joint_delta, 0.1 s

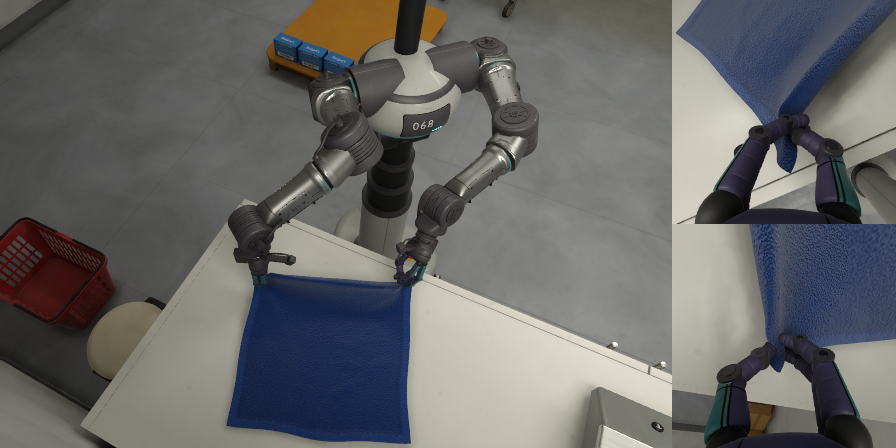R joints 117 3 -66 87 -119 68 123, 308 -424 57, 3 -1 -100, 93 -38 4, 0, tips 0 -11 95, 8 1 96, -8 1 96. L joints 99 -11 76 62 90 44 -92, 406 -170 58, 36 -50 -79, -93 -24 -27, 0, tips 0 5 95, 8 13 90, -8 -4 97. Torso joints 273. Camera 735 -425 884, -51 18 -84, 33 94 0

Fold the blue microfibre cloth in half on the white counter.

R510498478474473514480499t500524484i500481488m500482488 L520511516529506502519500t500477483i500507494m500521486
